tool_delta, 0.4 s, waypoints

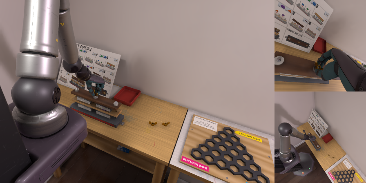R -177 553 781, 1 100 0, 68 -1 73, 9, tips 15 33 124, 24 57 125, 6 57 125, -10 43 56, -22 41 51. Base. Camera 700, 5 56 83, 100 -8 0

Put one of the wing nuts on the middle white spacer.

R500500506500500499491t500507498i499495498m501496498r500500500l500500500 B500500501
